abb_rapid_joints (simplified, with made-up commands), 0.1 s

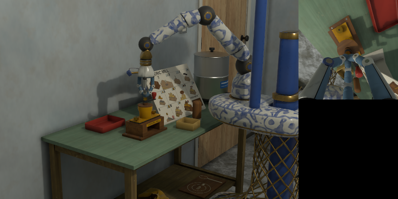R joints -45 36 1 85 -1 58 104, 429 373 205, 1 1 -100, 52 -85 0, 0, tips 0 -7 147, 6 3 145, -7 3 147. Torso joints 528. Base. Camera -855 2074 750, 57 -78 -26, -80 -60 0
MoveAbsJ [-44.6,35.7,1.2,85.3,-0.9,58.3,104.4], v10, fine, tool0;
g_MoveTo 0.0;
Set_thumb [0.0,-7.3,147.2];
Set_index [5.6,2.7,145.4];
Set_middle [-6.9,3.2,146.8];
Set_torso [528.2];
Set_base [0.0,0.0,0.0];

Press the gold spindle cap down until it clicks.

MoveAbsJ [-44.5,35.5,1.2,84.9,-0.8,59.3,104.3], v20, fine, tool0;
Set_thumb [0.0,0.2,143.8];
Set_index [-2.2,-1.5,142.5];
Set_middle [2.2,-1.1,141.9];
